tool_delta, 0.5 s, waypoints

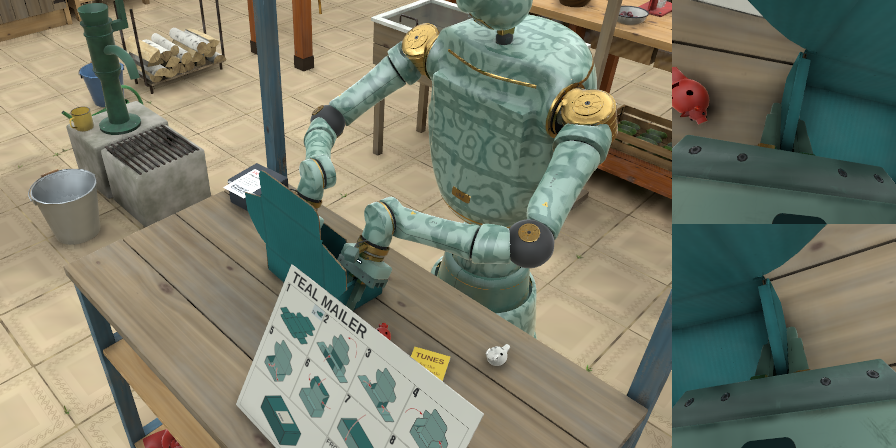R -128 972 1164, -39 87 -30, -63 -2 77, 10. L 16 972 991, -38 87 -32, -64 0 77, 9. Base. Camera 1001, 0 61 80, 100 1 0

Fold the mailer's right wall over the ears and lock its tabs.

R473522488495501505499 L483523492497501504491 B500500500
